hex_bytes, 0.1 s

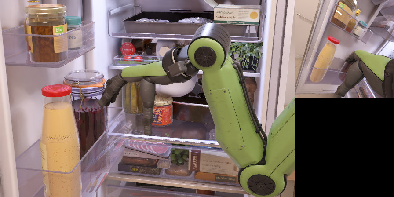R -44 282 783, -33 94 9, -76 -32 57, 96, tips 15 -12 123, 21 106 124, 4 106 125, -12 107 122. Camera 480, 0 30 95, 100 0 0

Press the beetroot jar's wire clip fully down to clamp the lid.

800800800800800800000800800800800800800800800800800800800
